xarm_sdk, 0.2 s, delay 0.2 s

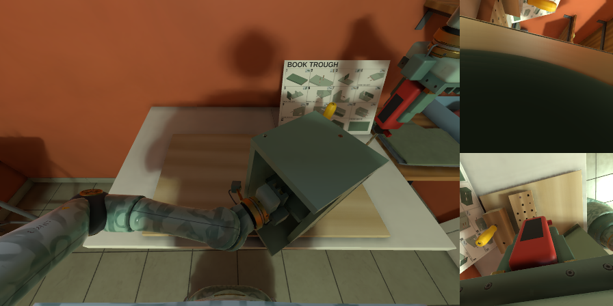R 478 -380 318, 1 -1 -100, -100 0 -1, 42. L 363 -170 181, 50 -87 0, -1 0 100, 15. Base. Head 0 50. Camera 148 0 557, 64 0 -77, 0 -100 0
right.set_servo_cartesian([477.6, -380.4, 318.5, -179.6, -0.6, -90.3])
right.set_gripper_position(323)
left.set_servo_cartesian([363.0, -170.1, 180.7, 89.8, -0.3, 30.0])
left.set_gripper_position(112)
base.move(0.0, 0.0, 0.0)
head.move(0.1, 50.0)

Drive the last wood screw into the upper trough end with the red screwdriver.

right.set_servo_cartesian([530.8, -423.8, 252.3, -179.5, -0.5, -91.1])
right.set_gripper_position(246)
left.set_servo_cartesian([362.9, -169.6, 176.4, 89.7, -0.7, 30.1])
left.set_gripper_position(0)
base.move(0.1, -0.1, 0.0)
